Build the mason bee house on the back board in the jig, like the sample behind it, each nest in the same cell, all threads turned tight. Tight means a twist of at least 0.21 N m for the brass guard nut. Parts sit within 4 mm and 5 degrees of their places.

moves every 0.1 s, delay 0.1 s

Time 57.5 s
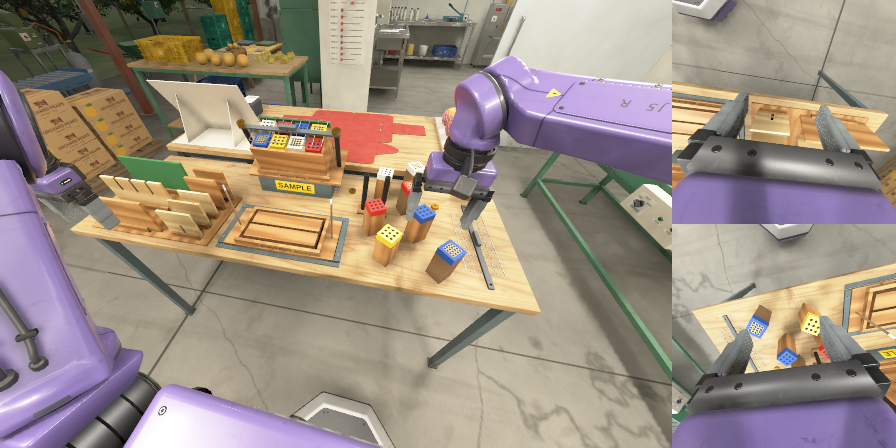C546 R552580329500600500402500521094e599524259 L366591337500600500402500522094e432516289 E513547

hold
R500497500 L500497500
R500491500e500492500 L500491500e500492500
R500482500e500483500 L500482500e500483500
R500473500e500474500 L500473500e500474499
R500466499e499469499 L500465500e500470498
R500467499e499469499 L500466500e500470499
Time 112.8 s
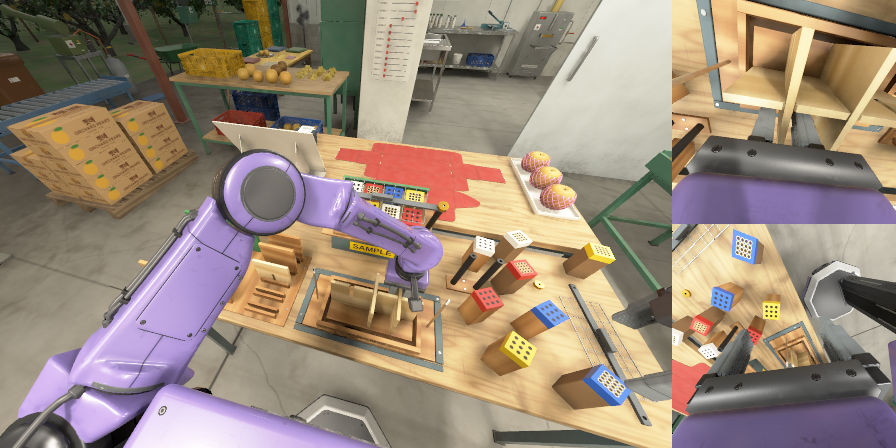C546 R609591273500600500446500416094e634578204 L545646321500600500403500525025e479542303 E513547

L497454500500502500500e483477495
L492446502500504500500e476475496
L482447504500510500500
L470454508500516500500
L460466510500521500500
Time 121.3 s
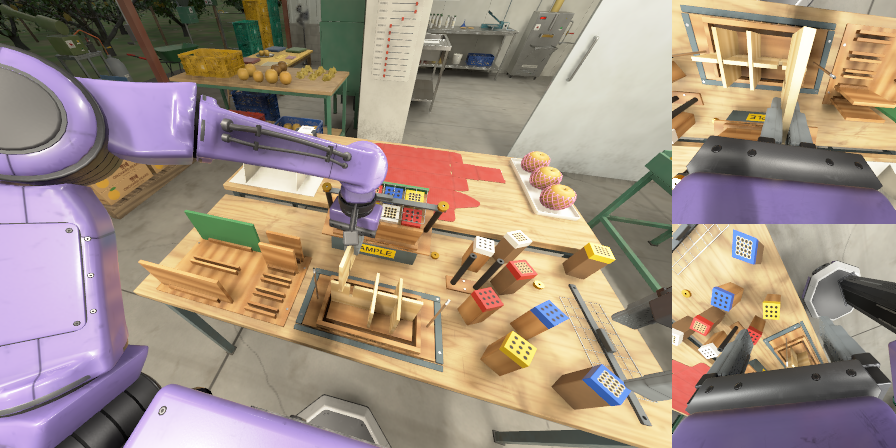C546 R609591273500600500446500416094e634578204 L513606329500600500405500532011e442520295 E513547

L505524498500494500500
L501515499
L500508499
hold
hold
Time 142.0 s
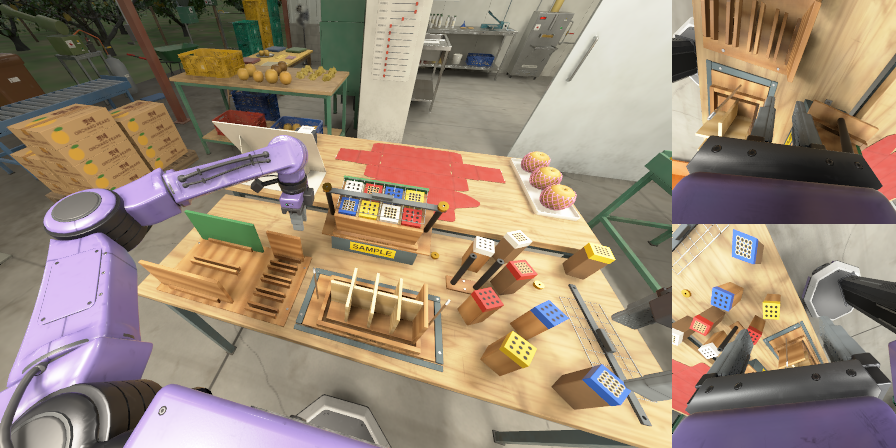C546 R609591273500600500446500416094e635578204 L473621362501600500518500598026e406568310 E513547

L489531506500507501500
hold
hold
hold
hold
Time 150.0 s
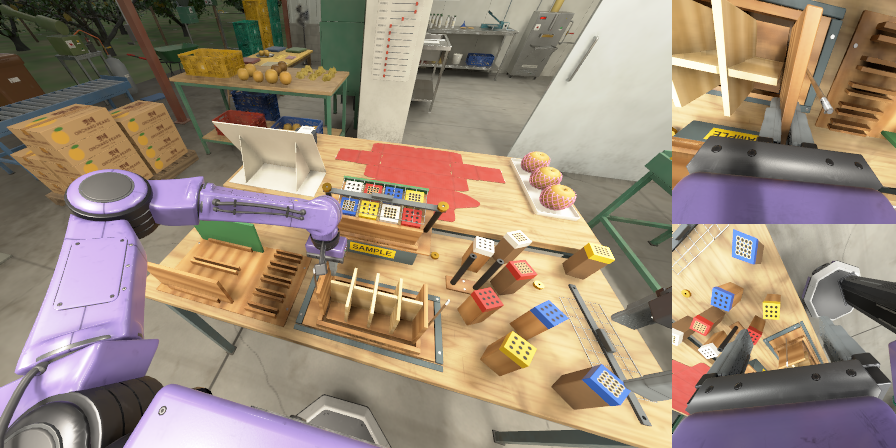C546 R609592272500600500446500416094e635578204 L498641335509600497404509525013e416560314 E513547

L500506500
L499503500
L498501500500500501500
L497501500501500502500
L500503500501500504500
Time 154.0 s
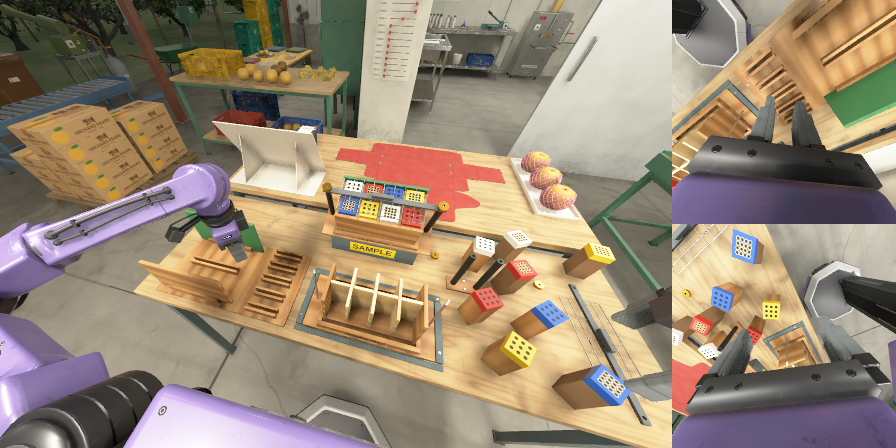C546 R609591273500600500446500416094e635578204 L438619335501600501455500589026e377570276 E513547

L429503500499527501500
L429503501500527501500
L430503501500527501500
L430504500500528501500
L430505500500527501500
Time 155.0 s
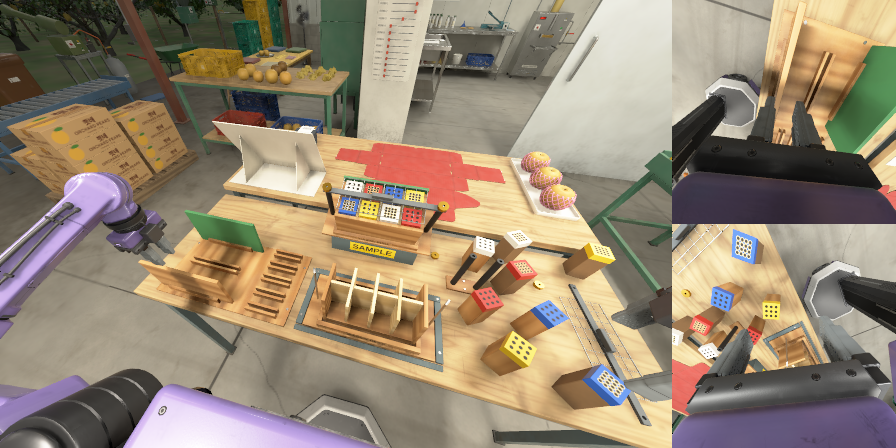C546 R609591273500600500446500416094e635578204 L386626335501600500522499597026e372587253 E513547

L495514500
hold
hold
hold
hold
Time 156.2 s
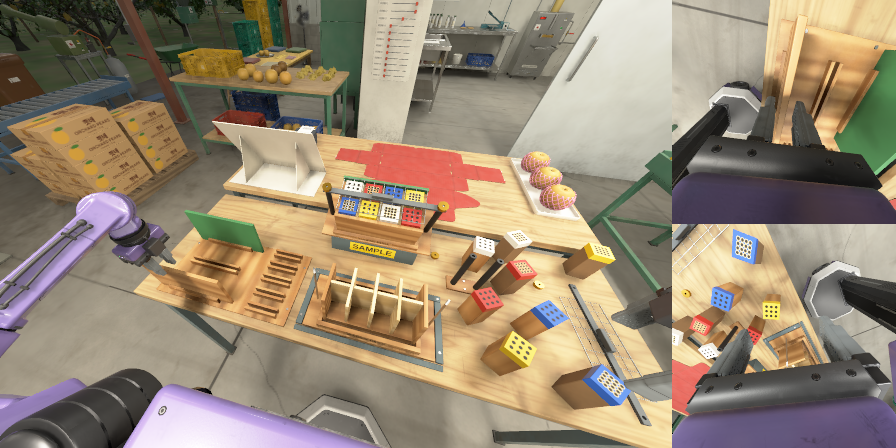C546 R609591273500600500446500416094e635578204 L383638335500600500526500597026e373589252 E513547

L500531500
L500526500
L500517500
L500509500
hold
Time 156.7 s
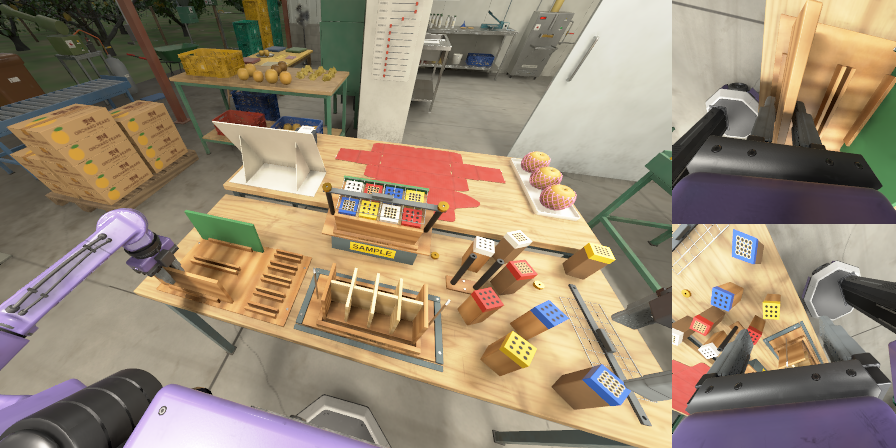C546 R609591273500600500446500416094e635578204 L383648335500600500526500597026e373590251 E513547

hold
hold
L500500500500500500473
hold
hold
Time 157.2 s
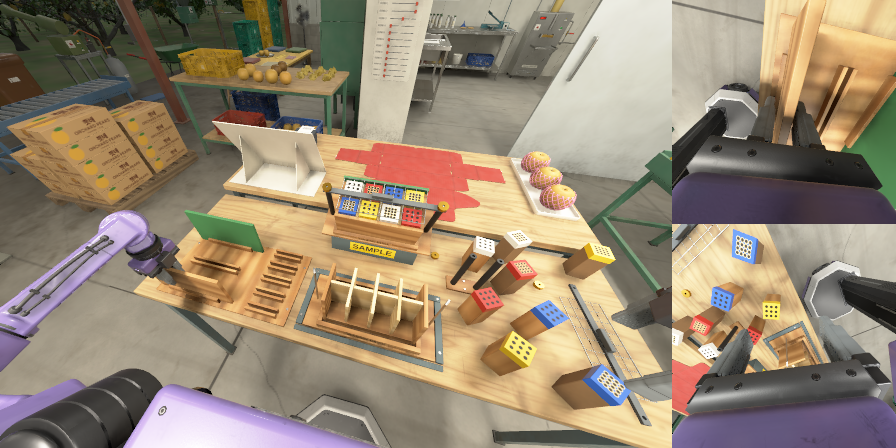C546 R609591273500600500446500416094e635578204 L383649335500600500526500597014e373590251 E513547

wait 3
L500491500
L500481500
L501467500
L503457499
L512447497
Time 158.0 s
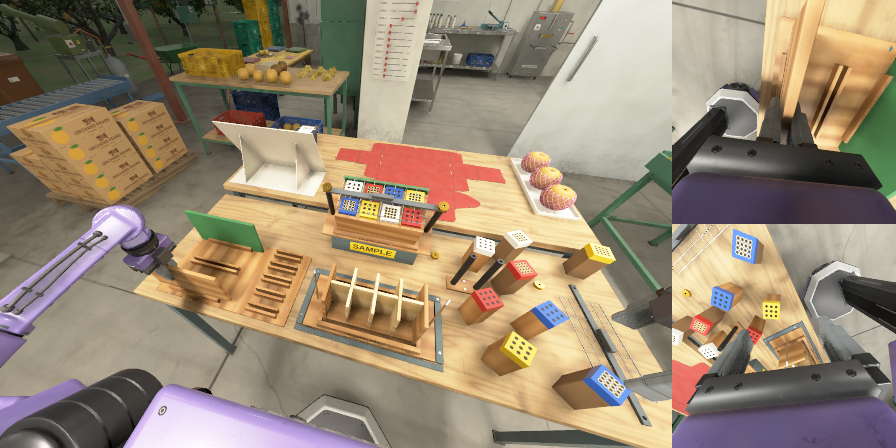C546 R609591272500600500446500416094e635578204 L384641335500600501526500597014e373589251 E513547

L523442495
L539445492
L552454489
L563466487
L569476485
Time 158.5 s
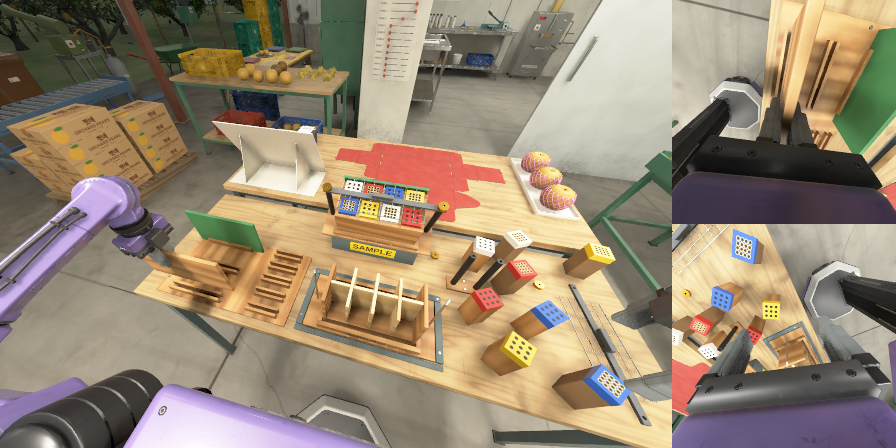C546 R609591273500600500446500416094e635578204 L395623332499600501525499597014e372586253 E513547

L572481484
L573485483
L574485482
L574486482
L574486481
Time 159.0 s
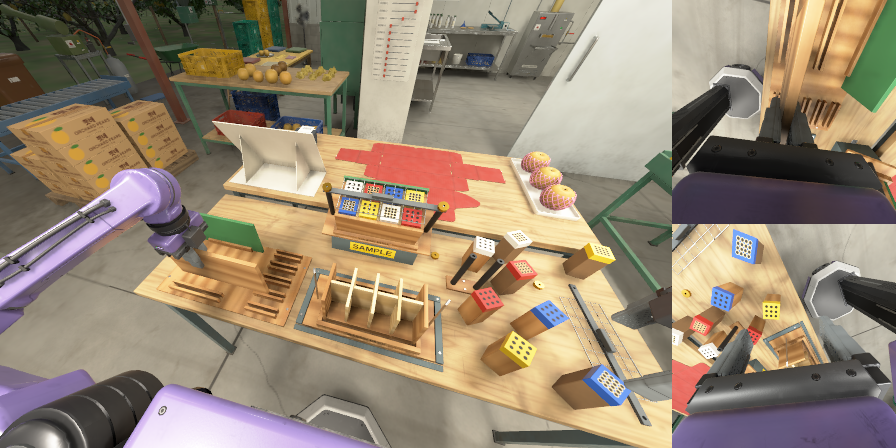C546 R609591273500600500446500416094e635578204 L422616327499600501526499597014e372580260 E513547

L574486481
L573486480
L573485480
L573485480
L573485480
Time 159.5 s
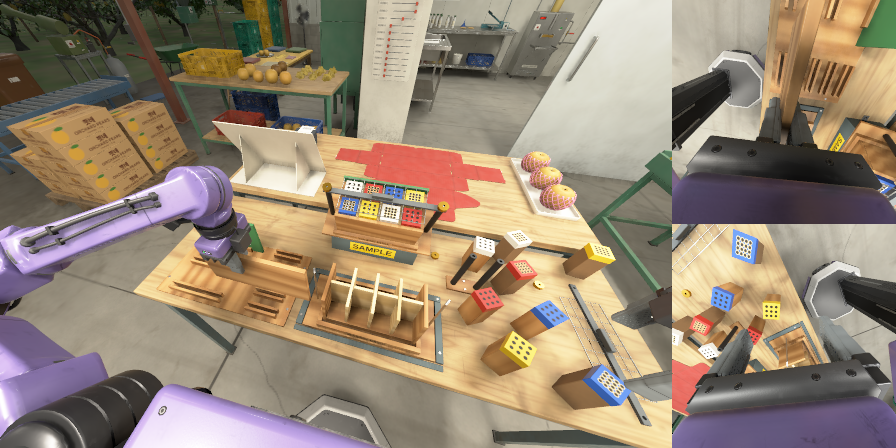C546 R609591273500600500446500416094e635578204 L451610320499600501526500597014e377569277 E513547

L573486480
L573486479e550461547
L573486479
L573487478
L574491478
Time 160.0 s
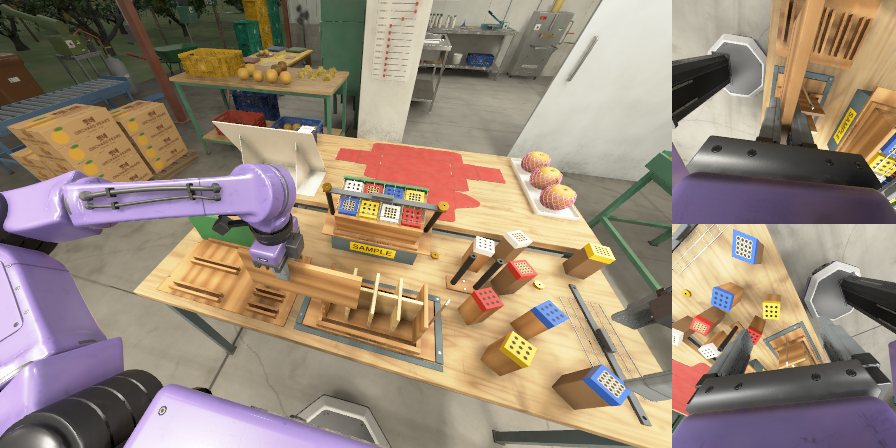C546 R609591273500600500446500416094e635578204 L481604312499600501526500597014e399550299 E513547

L573498477e569473531
L571510478e570484529
L566524479e568496527
L555541483e560508524
L544554486e551518522
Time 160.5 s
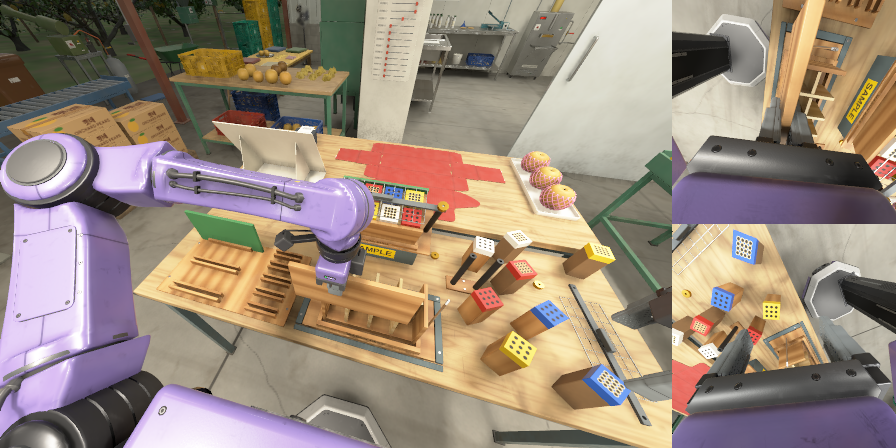C546 R609591273500600500446500416094e634578204 L505607305499600501526500597014e420542309 E513547

L529561491e538526519
L518561494e528528516
L509552497e517526512
L504540498e510521509
L501530499
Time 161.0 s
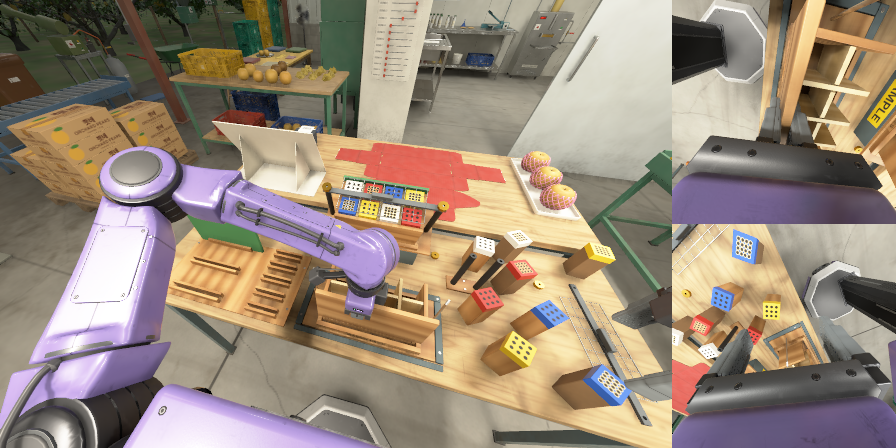C546 R609591272500600500446500416094e634578204 L515628302499600500526500597014e435550316 E513547

L500522499
L500515499
hold
hold
hold
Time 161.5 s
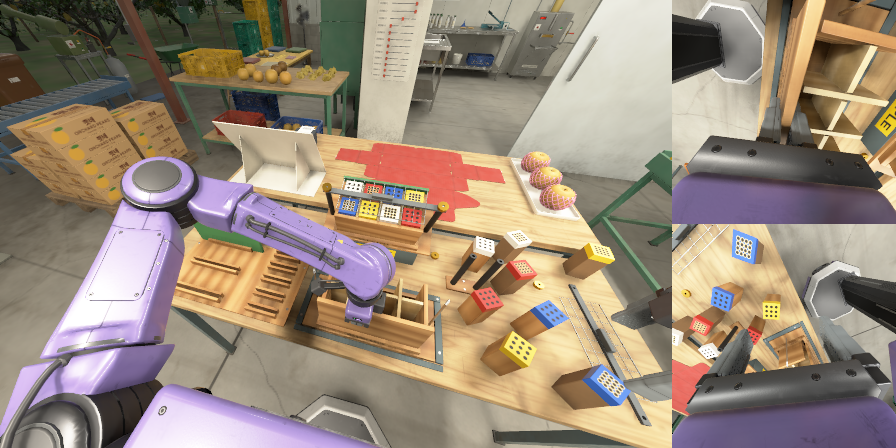C546 R609592272500600500446500416094e634578204 L515636301500600500526500597014e437555318 E513547

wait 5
L501506502503500498500
L502512504506500497500
L501516504509500496500
L500516503509500496500
L500513501507500497500
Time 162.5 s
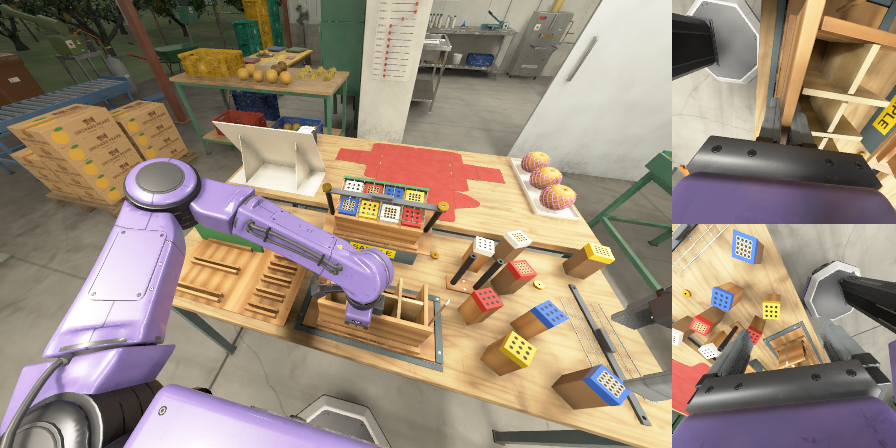C546 R609592272500600500446500416094e635578204 L516639302502600505525495597014e438556318 E513547

L500509500e502505501
L499506499e500505501
L498503498
L497501498499500500500
L497501498498500500500
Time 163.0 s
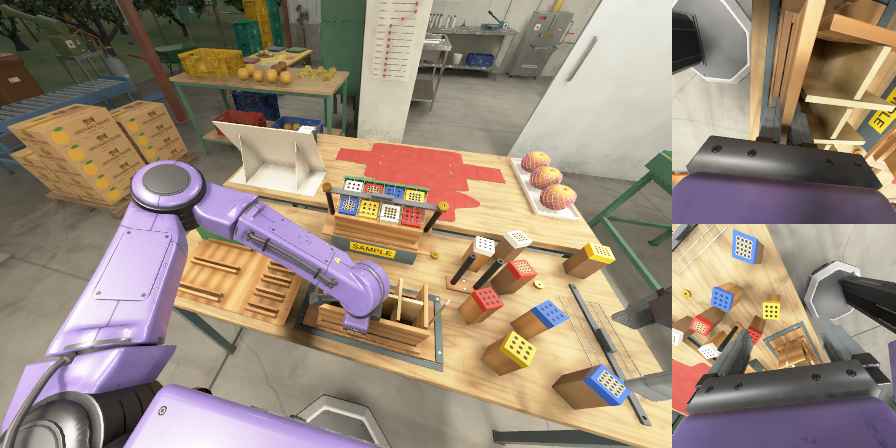C546 R609591273500600500446500416094e634578204 L516643302504599511525488596014e438557318 E513547

L499503501495500501500
L501506504493500502500
L502510505492500503500
L503513506493500503500
L503512504495500503500
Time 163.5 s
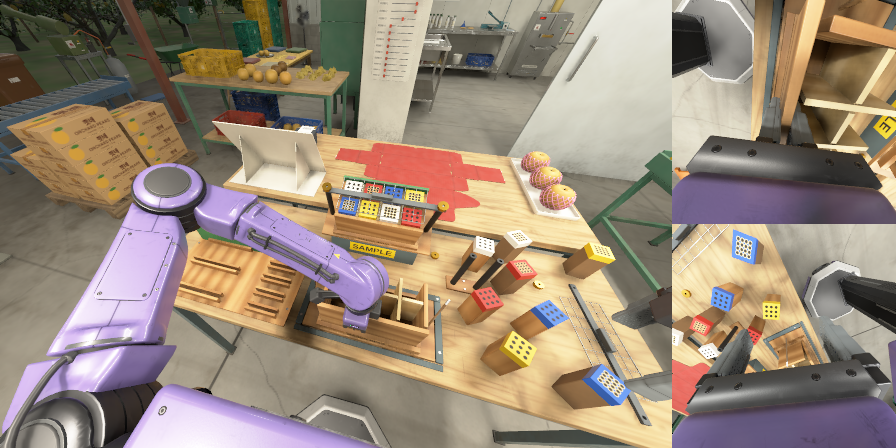C546 R609591273500600500446500416094e635578204 L515644303503600506525494597014e438559319 E513547

L502509503496500502500
L501506502
hold
hold
hold
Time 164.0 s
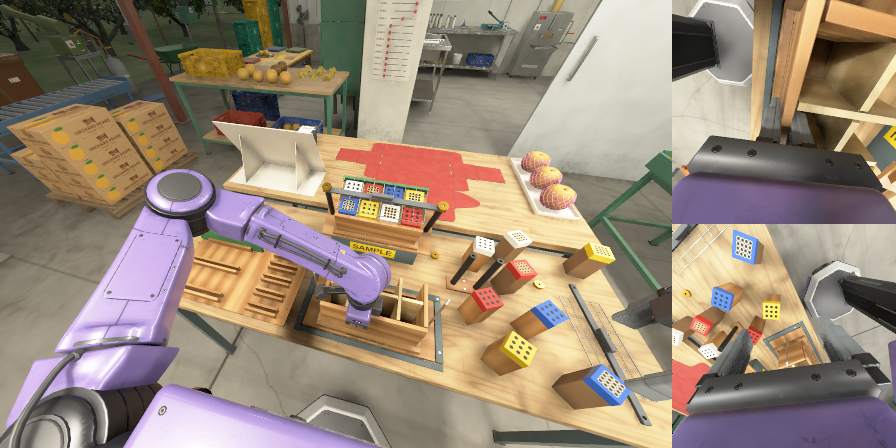C546 R609591273500600500446500416094e635578204 L516648304500600500526500597014e440562320 E513547

L500501500500500500512
hold
hold
hold
L500498500
L500491500e495498500
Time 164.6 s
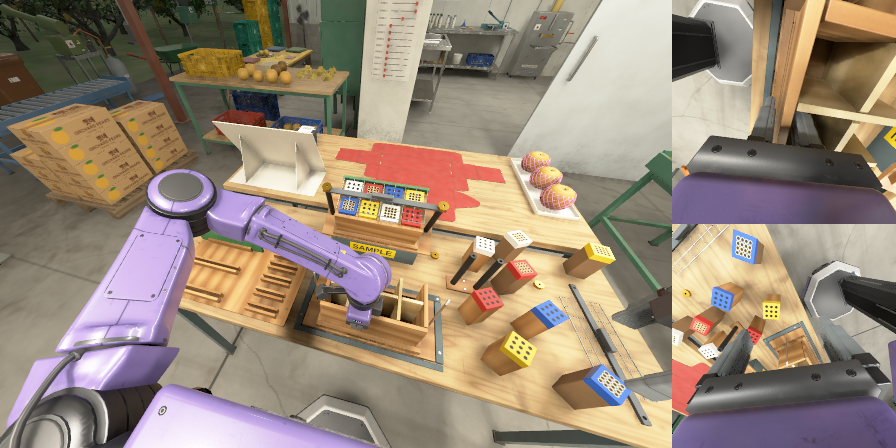C546 R609591272500600500446500416094e635578204 L516648304500600500526500597026e440562319 E513547

L500481500
L500468500
L499459501
L494450504e484474492
L486446509e474475490
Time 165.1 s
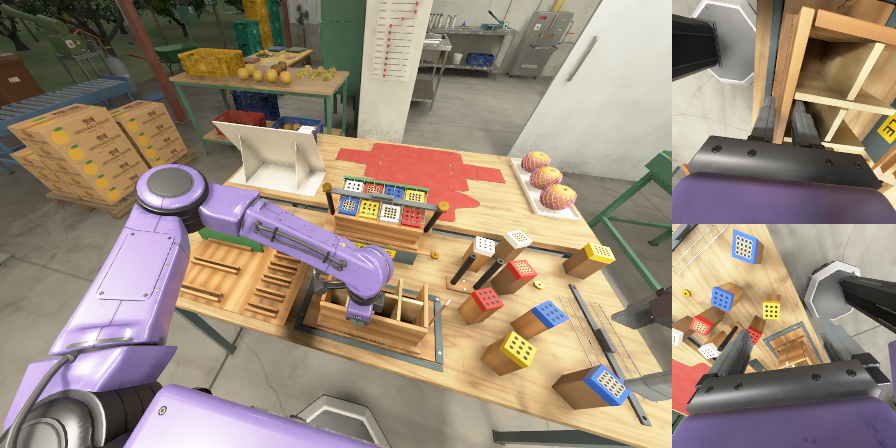C546 R609591272500600500446500416094e635578204 L516638305500600500525500597026e437556318 E513547

L471450518
L458459528
L446471535e439497482
L440482539e437507480
L437490541
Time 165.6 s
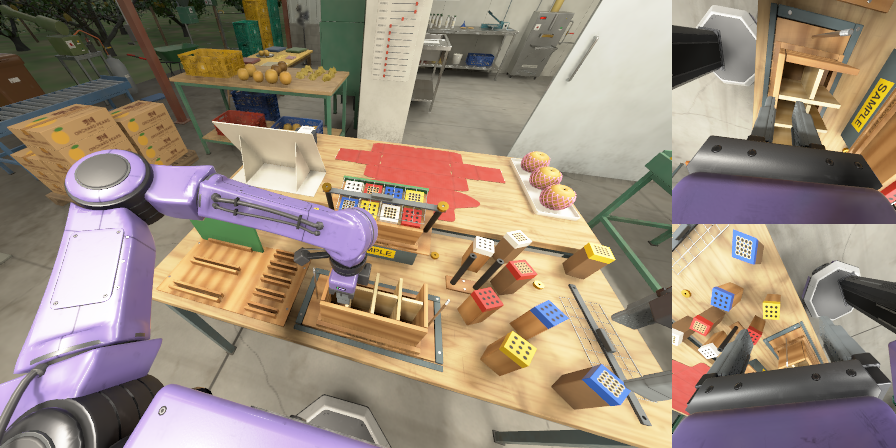C546 R609591273500600500446500416094e634578204 L503622313500600500525500597026e418551312 E513547

L436495542
L436497543
L436498543e453518473
L435498543e458520473
L435499543
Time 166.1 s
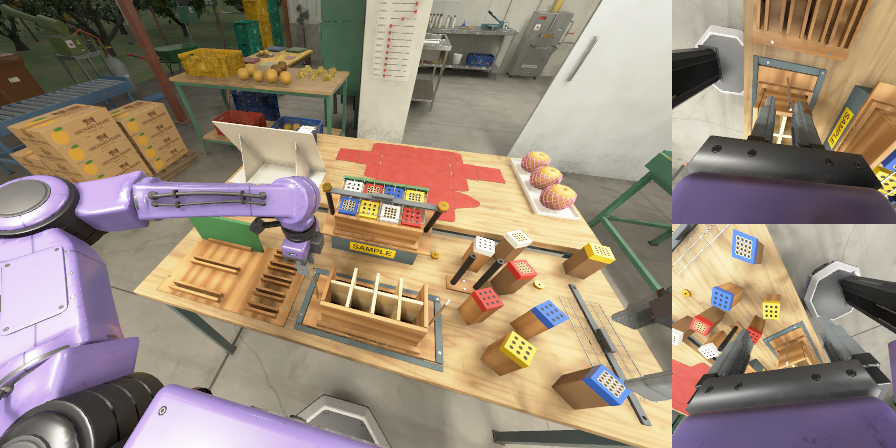C546 R609591273500600500446500416094e635578204 L482619327500600500526500597026e401556304 E513547

L435499543
L435499543
L435499543
L435499543
L435499543
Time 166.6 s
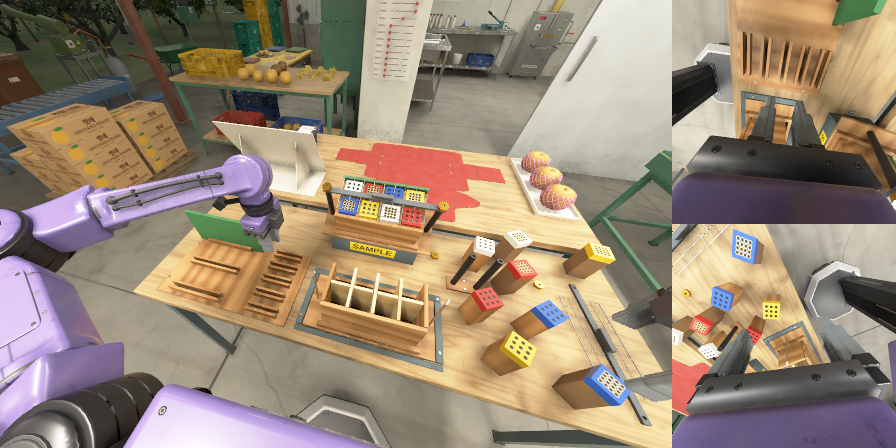C546 R609591273500600500446500416094e635578204 L457618344500600500526500597026e389562294 E513547

L435499543e491510491
L435499543
L435499543
L435498543
L435499542
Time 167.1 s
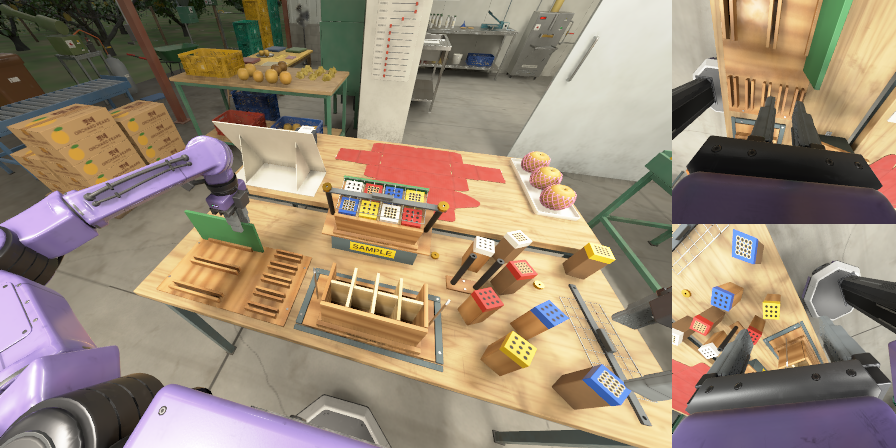C546 R609591273500600500446500416094e635578204 L430617362500600500526500597026e386565291 E513547

L436500542
L436503542
L439511541e515506518
L445519537
L459525528
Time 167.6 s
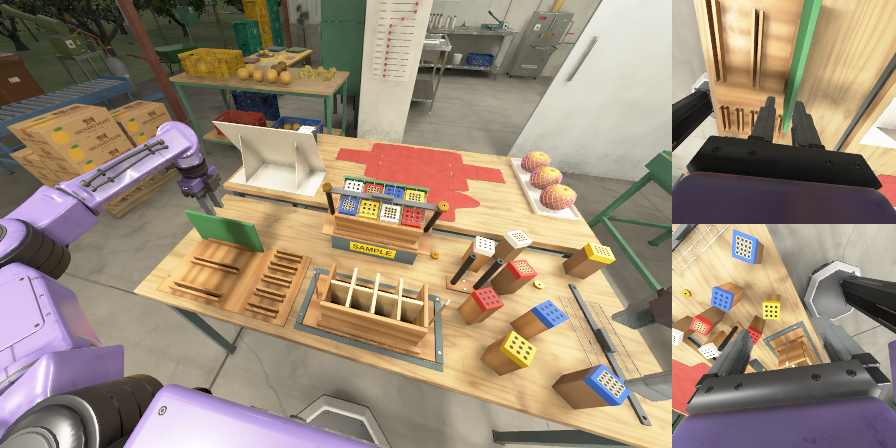C546 R609591273500600500446500416094e635578204 L408618376500600499526501597026e389565295 E513547

L473527517
L487520509
hold
hold
hold
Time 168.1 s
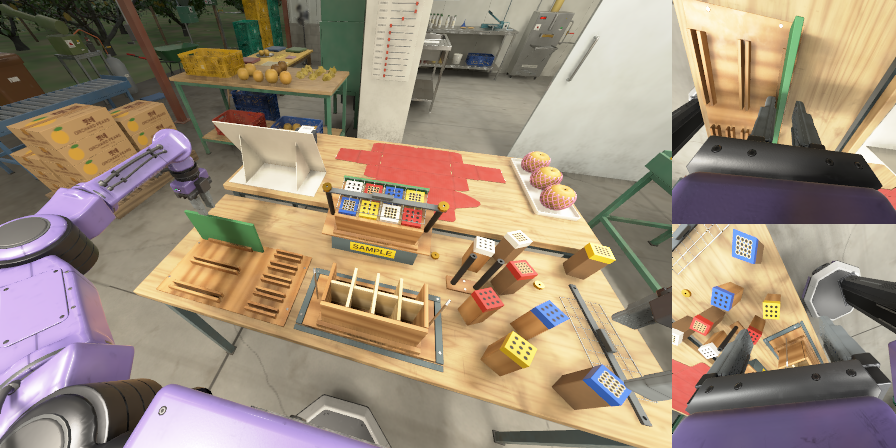C546 R609591272500600500446500416094e635578204 L397626383500600500526500597026e393568300 E513547

L500501500
hold
hold
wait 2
L499506499
L498514499
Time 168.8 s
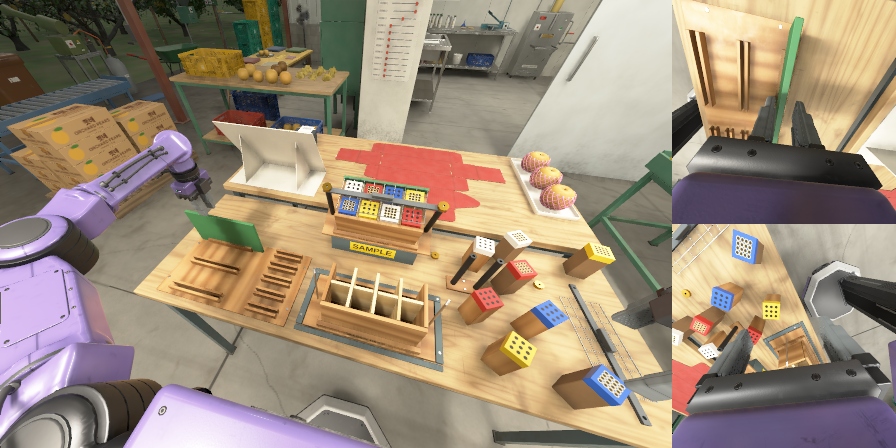C546 R609591273500600500446500416094e635578204 L396626383500600500526500597026e393569300 E513547

L498523499
L499529500
L499533500
L500533500
L500530500
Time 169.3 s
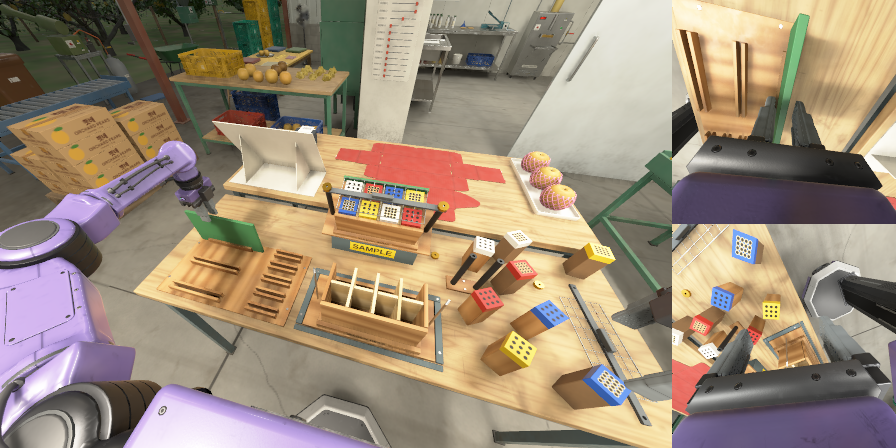C546 R609591273500600500446500416094e635578204 L396636383499600500526500597026e393572300 E513547

L501525500
L500517500
L500510500
hold
hold
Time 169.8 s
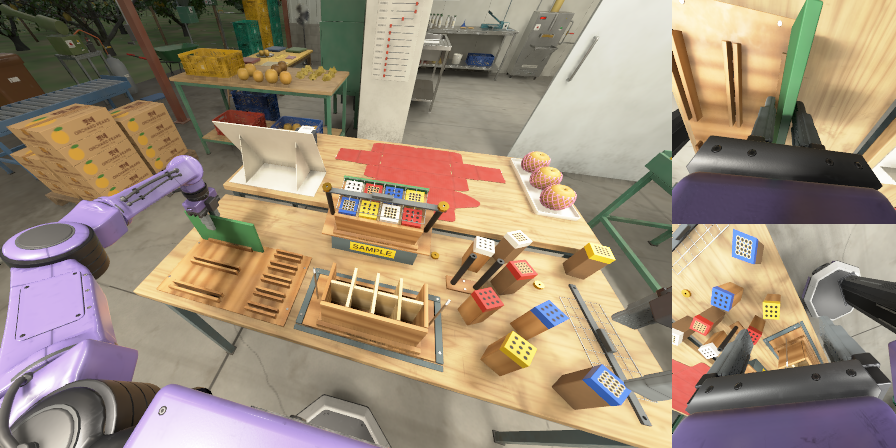C546 R609591272500600500446500416094e635578204 L396644383500600500526500597026e394574301 E513547

hold
L500499500500500499474
hold
hold
hold
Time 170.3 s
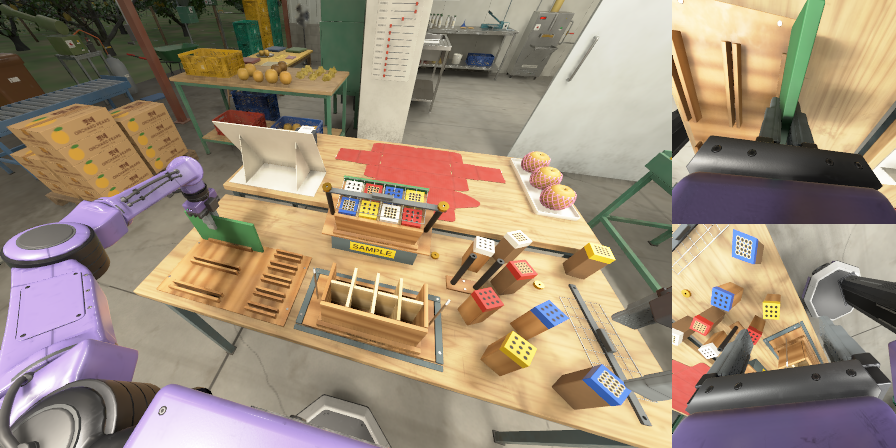C546 R609591272500600500446500416094e635578204 L396644383500600500526500597014e394574301 E513547

L501500500500500500500
hold
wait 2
L500499499
hold
hold
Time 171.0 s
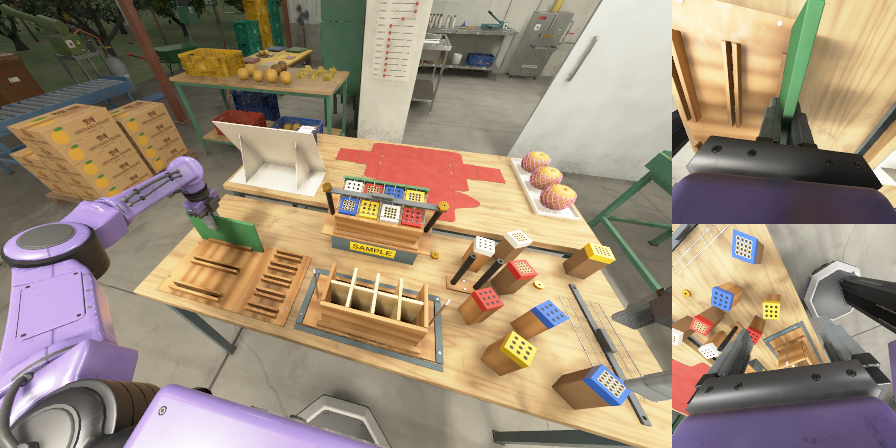C546 R609591272500600500446500416094e635578204 L396644383500600500526500597014e394573301 E513547

hold
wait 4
L500490500
L501481500
L501467500
L504458498e496490496
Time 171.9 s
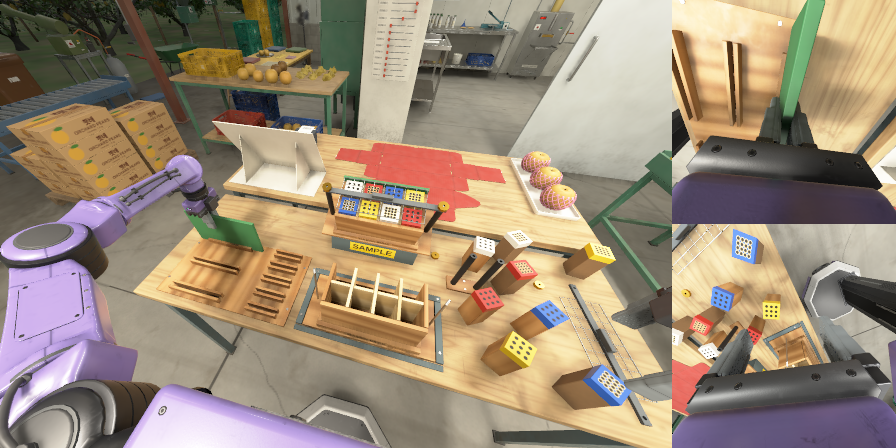C546 R609591272500600500446500416094e635578204 L396641383500600500526500597014e393572300 E513547

L516453494
L531454488
L547463483
L559472478
L566480476
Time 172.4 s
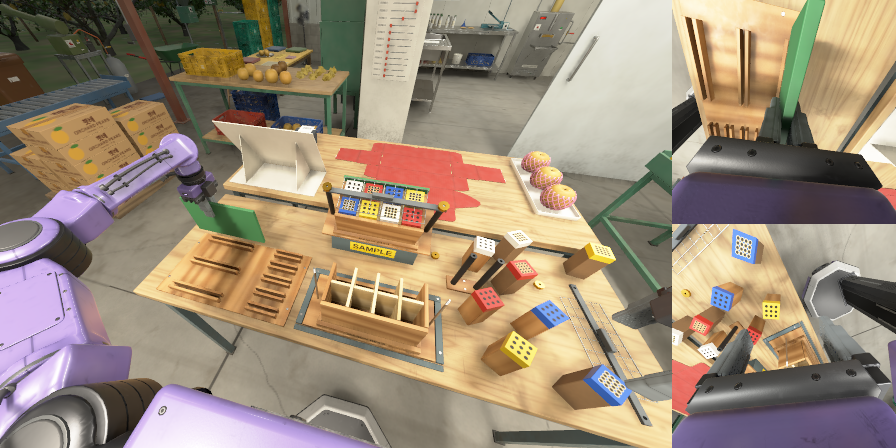C546 R609591272500600500446500416094e635578204 L403626381500600500525500597014e391568297 E513547

L570483475e500491498
L570485475e504493503
L570485474
L570485474
L571485474
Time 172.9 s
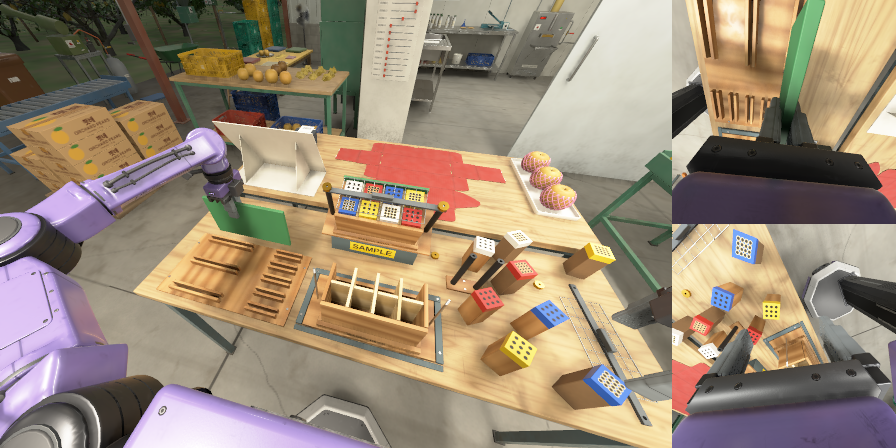C546 R609591272500600500446500416094e635578204 L432618371499600500525500597014e392563297 E513547

L571485474
L570485475e522485516
L570485475e524487517
L569485475
L569485474
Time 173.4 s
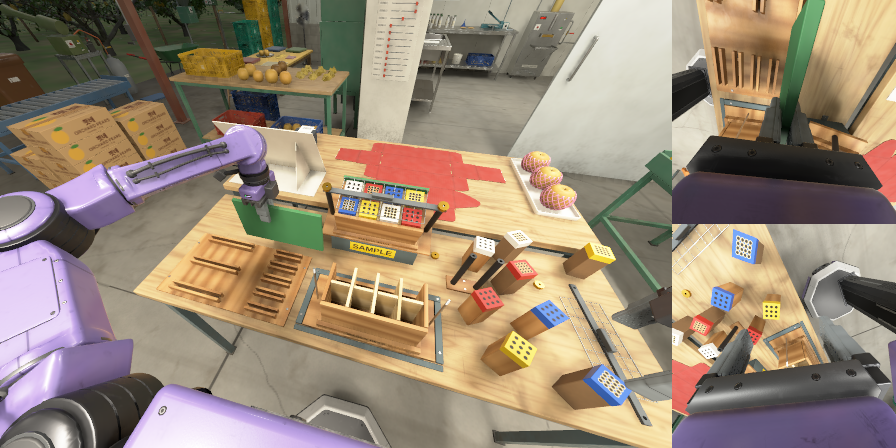C546 R609591273500600500446500416094e635578204 L459613362499600500525500597014e400558303 E513547

L569484475
L570484474e539481517
L570484475e542482516
L569485475e546483515
L569485475e549483513
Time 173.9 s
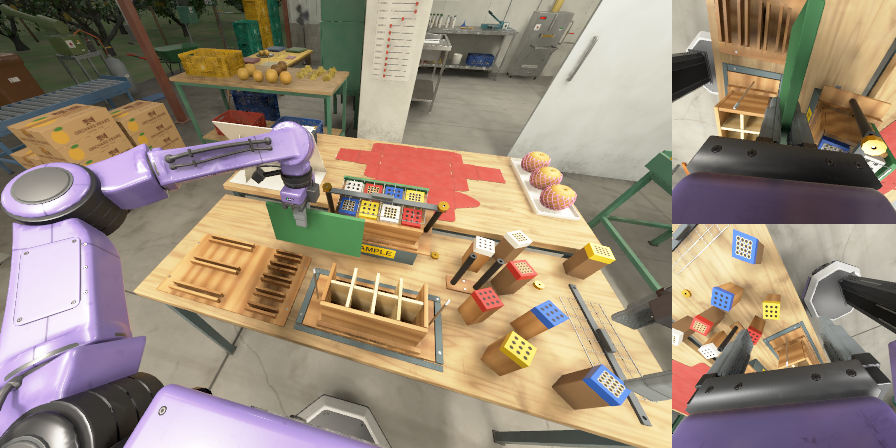C546 R609591273500600500446500416094e635578204 L483608353499600500525500597014e412552309 E513547

L569485475e551483510
L569486475e554485508
L567494475e554490507
L563506477e552497506
L551528481e543509508
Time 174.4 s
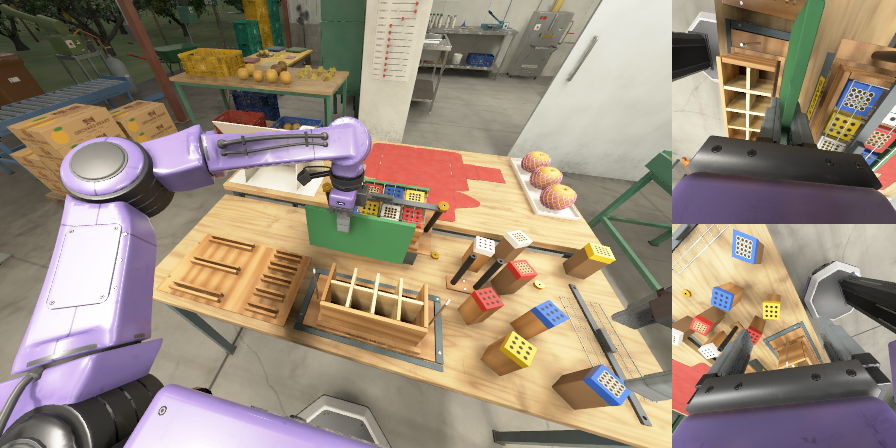C546 R609591273500600500446500416094e635578204 L510602344499600500525500597014e432545313 E513547

L538547486e532519509
L522558492e520525510
L511560496e512528510
L504551499e505525508
L501540499e502520506
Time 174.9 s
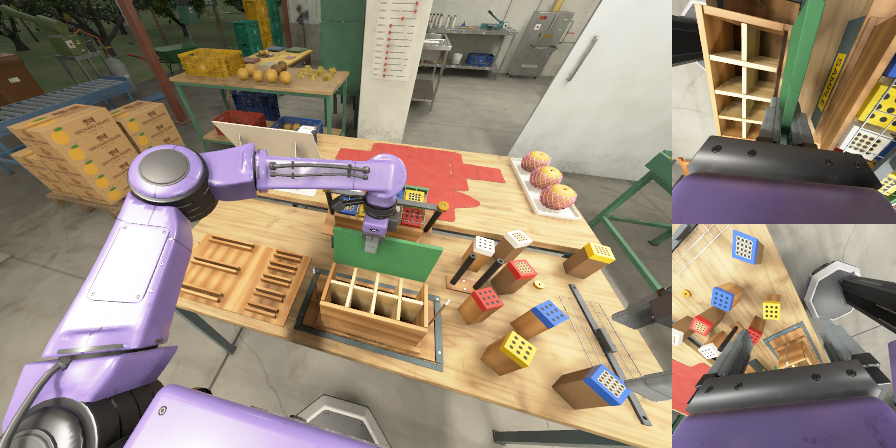C546 R609591272500600500446500416094e634578204 L525618338500600500525500597014e445551317 E513547

L500529499e501514504
L499521499e501511503
L499513500
L499507500
hold
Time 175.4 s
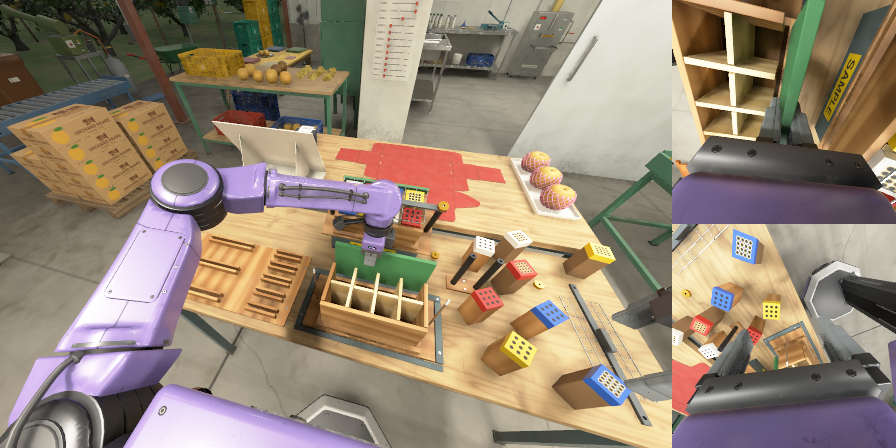C546 R609591272500600500446500416094e634578204 L525630338500600500526500597014e446557319 E513547

hold
hold
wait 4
L499506498496500500500
L499512497493500501500
L498517498490500502500
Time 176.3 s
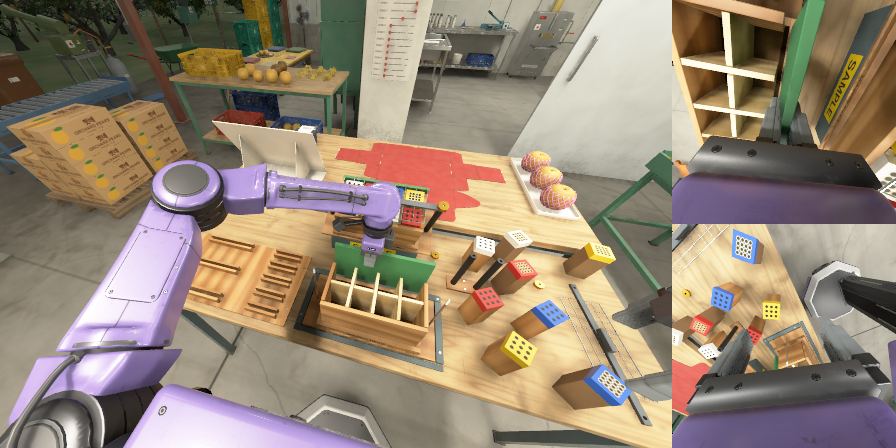C546 R609591273500600500446500416094e635578204 L525631338500600500526500597014e446558319 E513547

L499517499490500502500
L499514501492500501500
L500510500
L499506501
L498502501500500500500
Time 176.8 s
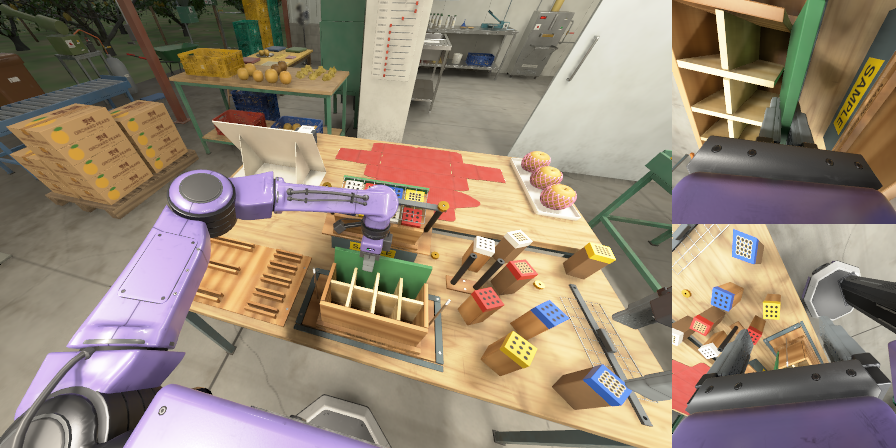C546 R609591272500600500446500416094e634578204 L525637338498599488525512596014e448562319 E513547

L498501503501500500500
L498500503502500500500
L499503499505500499500
L499506495507500499500
L499509493509500499500
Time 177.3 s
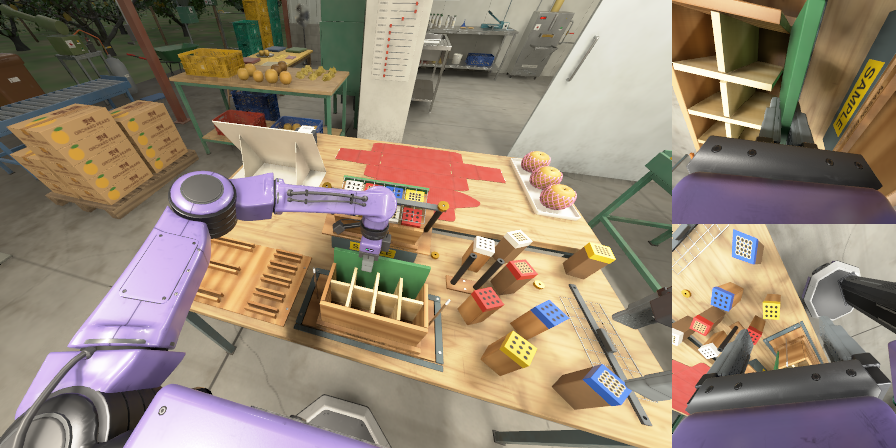C546 R609591273500600500446500416094e634578204 L524638338498599489525512596014e448563320 E513547

L499510493508500499500e496502501
L500511494506500499500e496503501
L500510495504500499500
L500507497
hold
